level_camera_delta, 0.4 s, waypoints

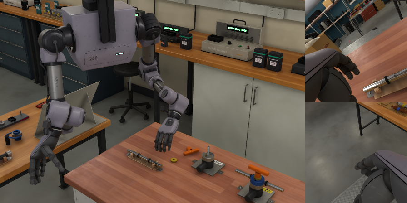R -376 816 1093, 34 73 -60, -89 45 4, 96, tips 15 -12 123, 26 105 124, 5 106 125, -16 106 122, -40 102 103. L 31 1002 1555, -9 98 -17, 49 19 85, 63, tips 15 -8 124, 24 -86 125, 5 -86 125, -14 -85 122, -36 -86 110. Base. Camera 2024, -1 44 90, 100 2 0

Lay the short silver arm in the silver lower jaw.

R500500500 L432533508494522505500t500500500i500501500m500501500r500501500l500500500 B500500500
